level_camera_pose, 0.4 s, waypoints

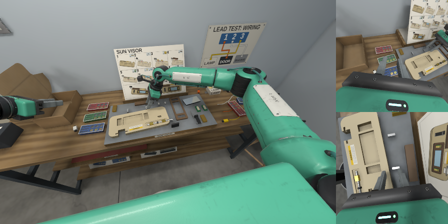R -119 485 499, -41 90 -12, -24 2 97, 34. L -458 320 340, 18 59 79, 97 1 -23, 30. Base. Head -12 48. Camera 560, 0 74 67, 100 0 0
R470621375459590488476502597034 L385580335518559579597501477030 B500500500 E500500

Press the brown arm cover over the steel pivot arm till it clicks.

R467621389479598494479501598034
